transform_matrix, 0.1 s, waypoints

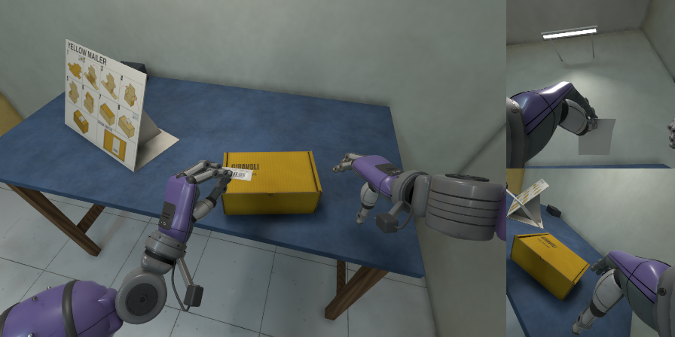R 451 -201 170, 23 10 -97, 95 20 24, 96, tips 15 -12 123, 21 105 124, 4 106 125, -13 106 122. L 434 53 240, 75 -62 -24, -43 -18 -88, 0, tips 15 -42 124, 22 -52 124, 4 -52 125, -12 -46 120. Base. Head 0 48. Camera 139 0 590, 67 0 -74, 0 -100 0
right matrix: -0.219 0.949 0.228 0.451 0.974 0.200 0.103 -0.201 0.052 0.245 -0.968 0.170; gripper: 0.096; thumb: 0.015 -0.012 0.123; index: 0.021 0.105 0.124; middle: 0.004 0.106 0.125; ring: -0.013 0.106 0.122
left matrix: -0.500 -0.435 0.749 0.434 -0.766 -0.182 -0.617 0.053 0.404 -0.882 -0.242 0.240; gripper: 0.000; thumb: 0.015 -0.042 0.124; index: 0.022 -0.052 0.124; middle: 0.004 -0.052 0.125; ring: -0.012 -0.046 0.120
base: 0.000 0.000 0.000
head: 0.001 0.836

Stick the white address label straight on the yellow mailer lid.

right matrix: -0.223 0.947 0.233 0.450 0.974 0.204 0.100 -0.200 0.047 0.249 -0.967 0.170
left thumb: 0.015 -0.052 0.120; index: 0.021 -0.045 0.121; middle: 0.004 -0.049 0.123
head: 0.011 0.834
